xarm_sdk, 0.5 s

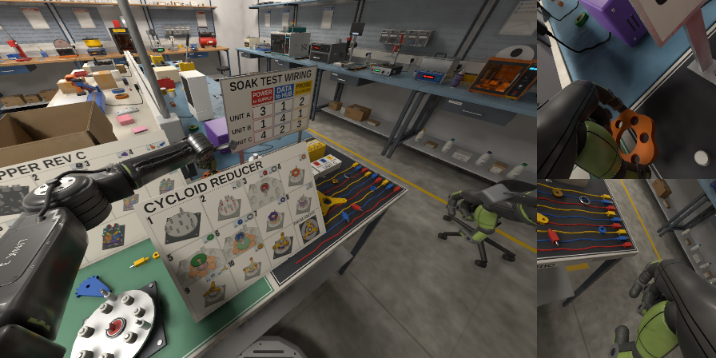R 352 -442 1034, -1 -1 -100, 97 -25 0, 23, tips 16 21 107, 17 74 108, 6 43 74, -10 40 66, -21 39 60. L 675 227 923, 1 0 -100, -93 -36 -1, 49, tips 15 -3 125, 15 -89 126, 6 -45 63, -10 -43 56, -22 -42 51. Base. Head 0 41. Camera 106 -1 1396, 75 0 -66, 0 -100 0
right.set_servo_cartesian([351.6, -441.5, 1033.8, -179.8, 0.5, 75.3])
right.set_gripper_position(202)
right.move_thumb(16.3, 20.8, 106.8)
right.move_index(16.7, 73.9, 107.7)
right.move_middle(6.3, 43.2, 73.9)
right.move_ring(-9.6, 39.8, 66.4)
right.move_little(-21.0, 39.0, 59.7)
left.set_servo_cartesian([674.7, 226.7, 922.8, -179.3, -0.3, -69.2])
left.set_gripper_position(437)
left.move_thumb(14.8, -2.9, 124.6)
left.move_index(15.4, -89.5, 126.1)
left.move_middle(6.1, -45.1, 63.0)
left.move_ring(-10.1, -42.8, 56.2)
left.move_little(-21.8, -41.6, 51.4)
base.move(0.0, 0.0, 0.0)
head.move(0.1, 41.3)

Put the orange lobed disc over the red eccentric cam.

right.set_servo_cartesian([351.6, -441.6, 1033.8, -179.9, 0.5, 75.3])
right.set_gripper_position(205)
right.move_thumb(16.3, 20.7, 106.8)
right.move_index(16.8, 73.5, 107.6)
right.move_middle(6.3, 43.4, 73.2)
right.move_ring(-9.7, 40.2, 66.0)
right.move_little(-21.2, 39.3, 59.5)
left.set_servo_cartesian([634.5, 210.8, 961.3, -179.2, -0.1, -74.1])
left.set_gripper_position(307)
left.move_thumb(15.3, -16.4, 124.7)
left.move_index(16.1, -76.4, 126.3)
left.move_middle(6.0, -45.1, 62.9)
left.move_ring(-10.6, -42.6, 56.0)
left.move_little(-21.4, -41.6, 51.4)
base.move(0.1, 0.0, 0.0)
head.move(0.2, 41.3)
